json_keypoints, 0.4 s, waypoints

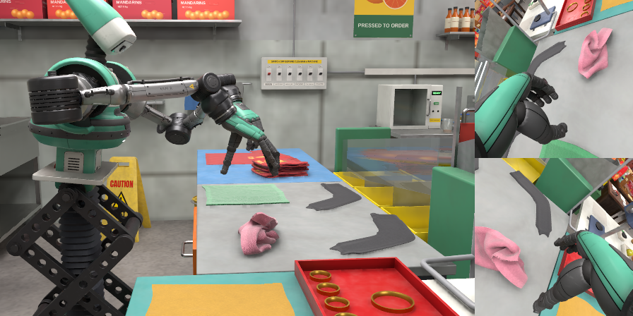R 461 -351 1011, -1 -1 -100, 100 0 -1, 96, tips 15 -12 123, 21 106 124, 4 106 125, -13 107 122, -28 104 102. L 477 18 1016, 0 0 -100, -64 77 0, 45, tips 15 -17 124, 21 -77 126, 4 -77 125, -12 -78 122, -27 -80 109. Base. Camera 349 -1511 1240, 7 98 -17, 100 -7 0
{"right": {"points": [461.8, -349.8, 1130.5, 402.7, -350.7, 1011.1, 518.7, -350.7, 1010.0], "thumb": [15.0, -12.1, 123.1], "index": [21.1, 105.7, 124.2], "middle": [4.0, 106.4, 125.3], "ring": [-12.5, 106.7, 121.6], "little": [-28.1, 104.4, 102.2]}, "left": {"points": [477.0, 18.0, 1135.8, 455.8, 42.4, 1015.8, 497.4, -7.4, 1015.8], "thumb": [15.0, -17.2, 124.1], "index": [20.9, -76.7, 125.5], "middle": [4.2, -77.4, 125.3], "ring": [-12.4, -77.6, 121.7], "little": [-27.4, -79.7, 109.3]}, "base": [0.0, 0.0, 0.000]}

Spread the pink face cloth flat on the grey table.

{"right": {"points": [460.0, -348.2, 1122.1, 407.1, -352.3, 1000.7, 519.0, -341.6, 1003.7], "thumb": [15.0, -4.6, 124.1], "index": [21.1, 98.2, 125.2], "middle": [4.0, 98.4, 125.3], "ring": [-12.5, 98.7, 121.6], "little": [-28.1, 98.9, 105.2]}, "left": {"points": [477.4, 18.1, 1136.3, 455.9, 42.8, 1016.3, 498.0, -7.6, 1016.3], "thumb": [15.1, -17.1, 124.4], "index": [20.9, -76.3, 125.5], "middle": [4.1, -77.5, 125.3], "ring": [-12.4, -77.4, 121.6], "little": [-27.3, -79.4, 109.3]}, "base": [-1.0, -0.9, -0.001]}
